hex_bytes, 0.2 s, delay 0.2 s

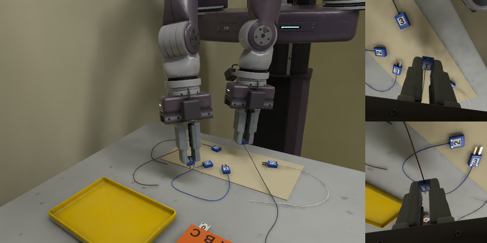R -4 292 488, 3 97 -24, 96 4 28, 15. L 121 303 571, -13 98 -13, 98 14 16, 15. Camera 356, -2 41 91, 100 6 0

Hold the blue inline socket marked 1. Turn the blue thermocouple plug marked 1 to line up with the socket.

82C7C57A580578E951FFF7EA7E27D986289C7ACFFF
